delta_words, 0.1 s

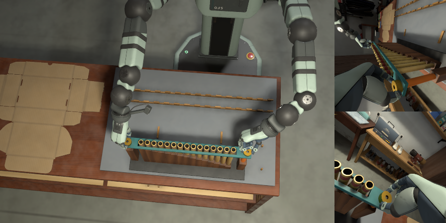R -212 1410 391, 12 99 -5, -35 -1 -94, 10, tips 11 23 104, 15 56 105, 6 37 55, -8 34 50. L 205 1408 352, -8 82 -56, 99 0 -14, 12, tips 12 -21 104, 13 -55 105, 6 -38 53, -8 -35 48. Base. Camera 1664, -5 94 33, 100 5 0

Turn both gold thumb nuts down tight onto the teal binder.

R left 1 away 1 tipnear 4 cw 17 tipright 7 close 10t504515496i500485495m500500498r500501499 L up 1 away 1 tipnear 3 cw 12 tipleft 1 close 12t503481495i503513496m500500500r500500500 B500500500
